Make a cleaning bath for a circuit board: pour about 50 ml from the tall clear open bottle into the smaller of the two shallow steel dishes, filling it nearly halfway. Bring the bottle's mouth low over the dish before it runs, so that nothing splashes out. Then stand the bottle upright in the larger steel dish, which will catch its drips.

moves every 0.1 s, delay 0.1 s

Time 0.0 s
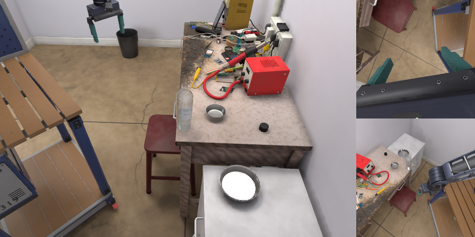C545 R429615483500600500426500433110e346482424

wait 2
Re496500506
Re493500509
Re492500511
Re493500510
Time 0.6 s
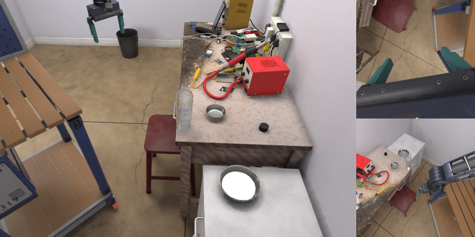C545 R429615483500600500426500433110e345482425

Re493501510
Re493501510
Re493501510
Re493501510
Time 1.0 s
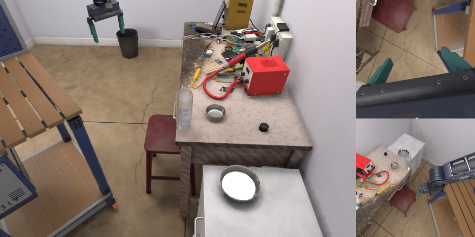C545 R429615483500600500426500433110e343482429

Re493501510
R501501498
R504504492500499499500
R509507483499498497500
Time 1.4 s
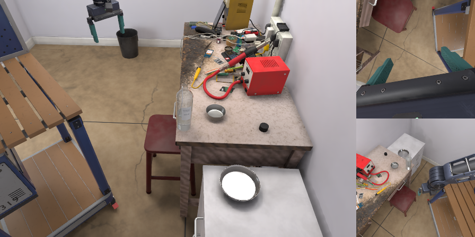C545 R429615482500600500426500433110e341482432

R513510475497495493500
R517512469495493489500
R519514466494491486500
R520515465494489484500
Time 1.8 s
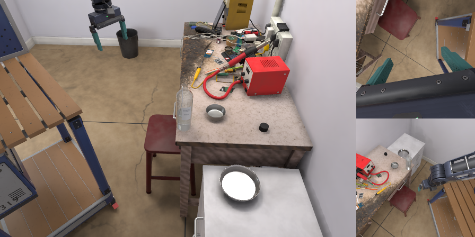C545 R434619473510599496431504428110e341482431

R521514464493489483500
R521513464493489482500
R521513465493489482500e494502513
R521514465493488482500e492505524
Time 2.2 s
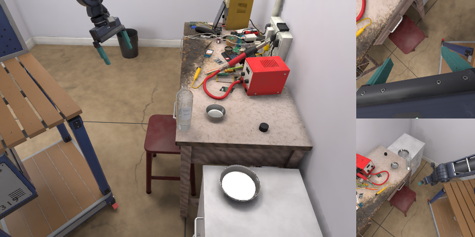C545 R443625458535593491446512417110e339482432

R522514466493488483500e492510537
R522514466493488483500e491517552
R522514468493489483500
R521514469493489483500
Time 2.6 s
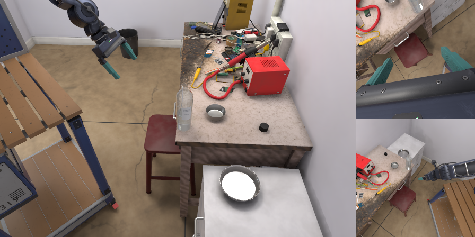C545 R451631445555583490462514409110e336487449

R522514470493489483500e499548586
R523513470493488482500e510553579
R524514470493488482500e523555567
R525514470493489481500e533560559
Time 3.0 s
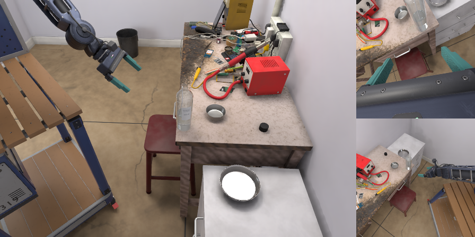C545 R459636434573568493479513403110e340505477

R526516472493489482500e541567555
R525517474493489482500
R527519477493488482500
R528520480494489483500e553581534
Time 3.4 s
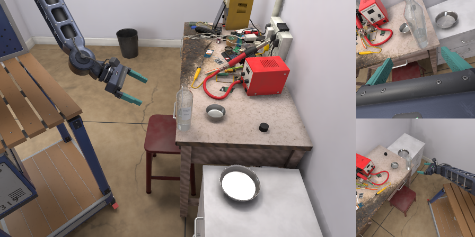C545 R468642425586552499494508400110e352523491

R529522484494490485500
R527522488496493488500
R523520493497496492500
R517515497
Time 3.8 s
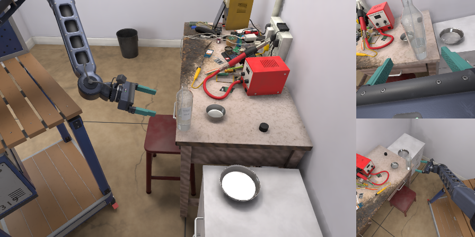C545 R480651419593535507507500400110e373555501

R509509500
hold
hold
R500500500
R506503500e504506500
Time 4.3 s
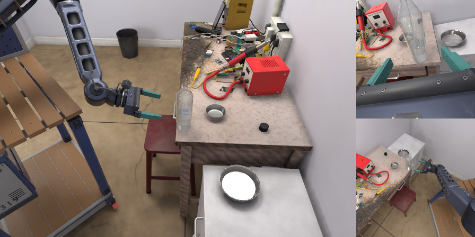C545 R482653419594534507507500400110e375558501

R515508500e510511499
R526514501e517517497
R535517501e522520494
R540518501e524521492
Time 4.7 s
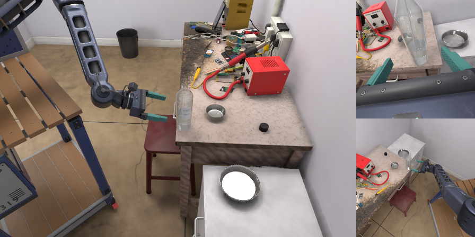C545 R490657419594534507507500400110e381563500

R540517502e523519492
R536513502e519516492
R531509502500500500475e516512493
R524505502e512509494
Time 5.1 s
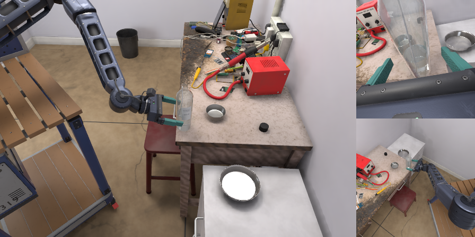C545 R504663420594534507507500400110e388570497

R519504502e509506495
R511503501e505504497
Re503502499
hold
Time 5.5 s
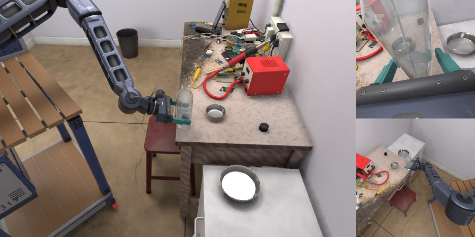C545 R510664420594534507507500400085e390571496

R499499500500500500460
R500499500500500500460
R500499500500500500460
R500500500500500500490
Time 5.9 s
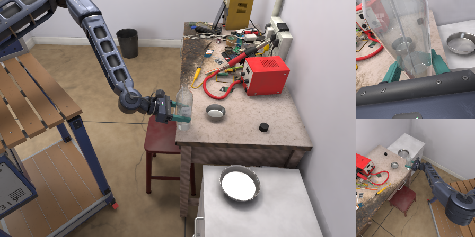C545 R510664420594534507507500400056e391571496

R500500500500500500490
R500500500500500500490
R500500500500500500490
R500500500500500500490
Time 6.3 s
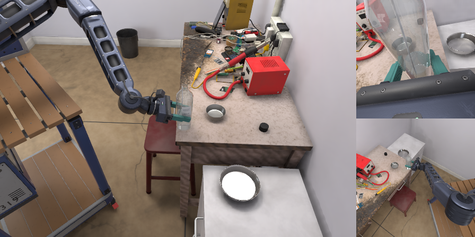C545 R510664420594534507507500400056e391571496

hold
R500500500500500500490
R500500500500500500490
R500500500500500500490
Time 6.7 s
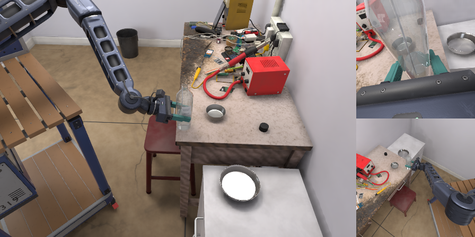C545 R510664420594534507507500400055e391571496

hold
hold
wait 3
R499495501500500503500
R499490501500500506500
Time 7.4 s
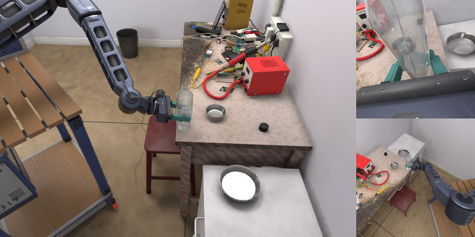C545 R509664420593535507507500400055e390570496

R499482501499500510500e494459487
R499480502499500514500e493448480
R498482504499500518500e493440472
R497489506499500520500e495437464
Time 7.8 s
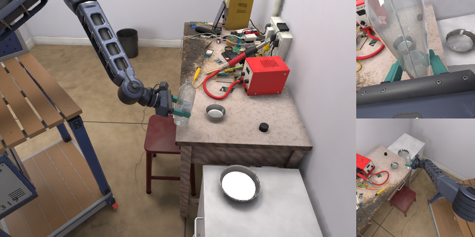C545 R509658421588547506507500400055e389558492

R497495508499501521500e498439458
R497499509499501522500e502441450
R497501510498501521500e505445443
R497502510498500520500e509449436
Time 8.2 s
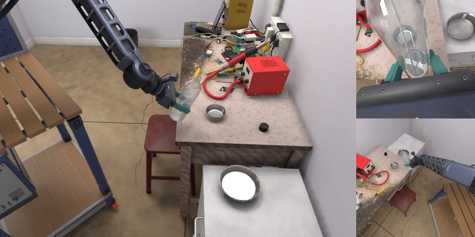C545 R508657424569572504506500400055e388531472

R497501510499500517500e509459440
R498500509500500515500e508472453
R499500509500500513500
R498503509499500514500
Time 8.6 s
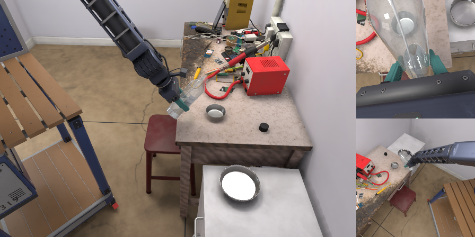C545 R507658428555583504506501400055e391521457

R497506510499501517500
R495508510499501520500
R495510510498501521500
R495513509498501522500
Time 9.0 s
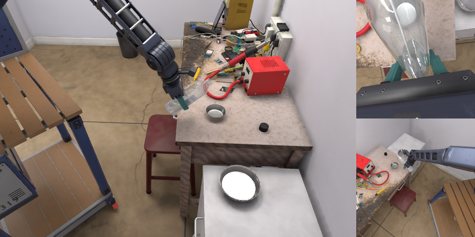C545 R506661432532595502505501400055e393530466

R495517509499501522500
R495518507499501521500
R495518504499501520500
R496516503499500518500
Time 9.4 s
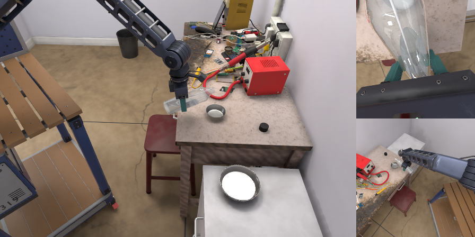C545 R504667435505600500503500400055e400544471

R496514501500500516500
R497511501500500513500
R497509500500500510500
R498505501500500506500
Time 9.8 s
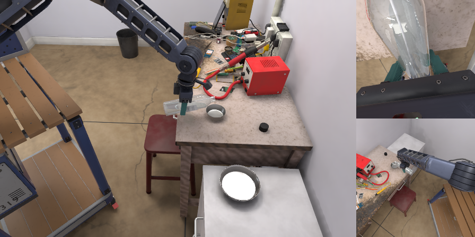C545 R503672435487599499503500400055e406552470

R499502499
hold
hold
hold
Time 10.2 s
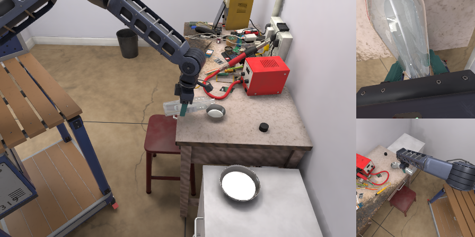C545 R502673435485599499503500400055e407553469

hold
hold
hold
hold
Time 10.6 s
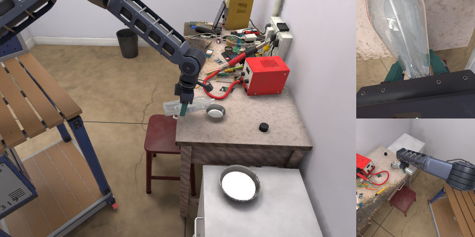C545 R502673435485599499503500400055e407553469

hold
hold
hold
R500500500500500502500
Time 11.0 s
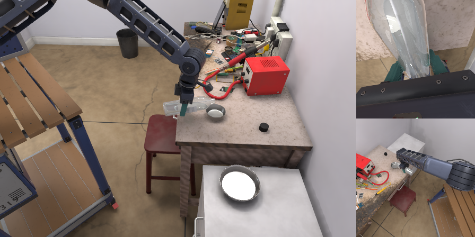C545 R502673435485599499503500400055e407553469

R499501500500500504500
R498501500500501505500
R498500501500501506500
R498499500500500506500
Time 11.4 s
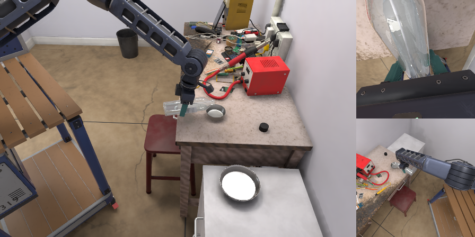C545 R502673435479598500503500400055e409555468

R499498500500500506500
R499496499500500506500
R499496500500500507500e506511499
R500495500500500506500e505514502
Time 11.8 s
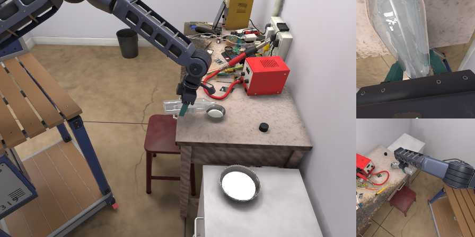C545 R501672435471596500503500400055e411558467

R499496501499500506500e504514504
R499497501e503510502
R500497500500500503500
hold
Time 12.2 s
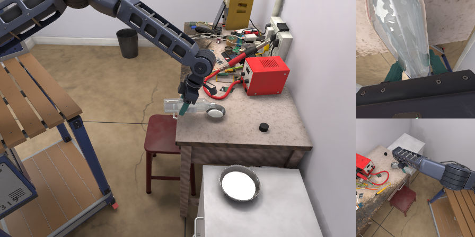C545 R501671435466594499503500400055e412562468

R500499500
hold
hold
hold
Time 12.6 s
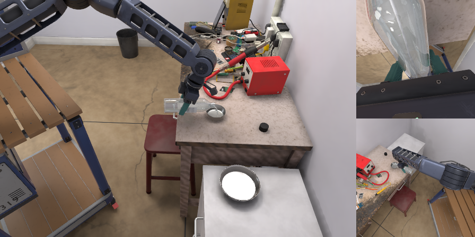C545 R501671435465594499503500400055e413563467

hold
hold
hold
R500498500500500501500
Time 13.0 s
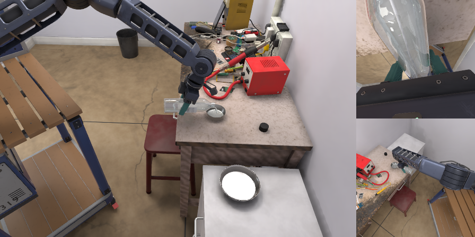C545 R501671435465594499503500400055e413563467

hold
hold
hold
hold
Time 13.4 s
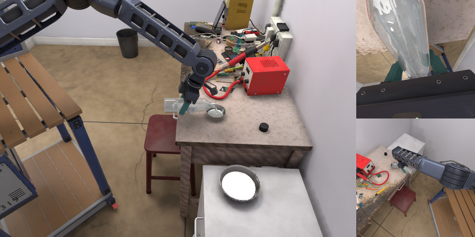C545 R501671435464593499503500400055e413563467

hold
hold
hold
hold
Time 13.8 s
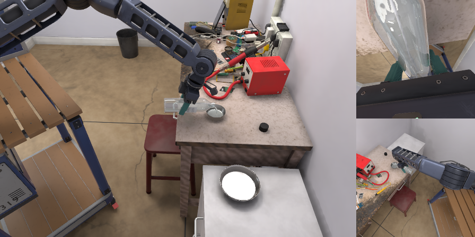C545 R501671435464593499503500400055e413563467

hold
hold
hold
hold
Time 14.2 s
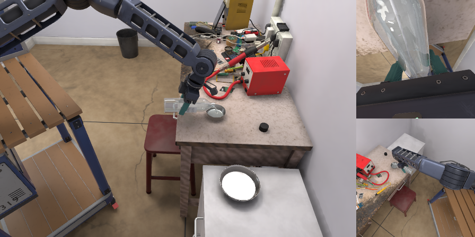C545 R501671435464593499503500400055e413563467

hold
hold
hold
hold
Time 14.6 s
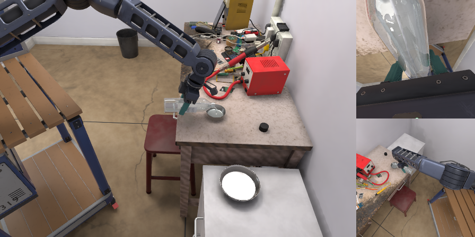C545 R501671435464593499503500400055e413563467

hold
hold
hold
hold
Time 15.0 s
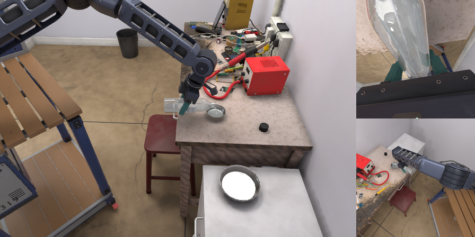C545 R501671435464593499503500400055e413563467

hold
hold
hold
hold
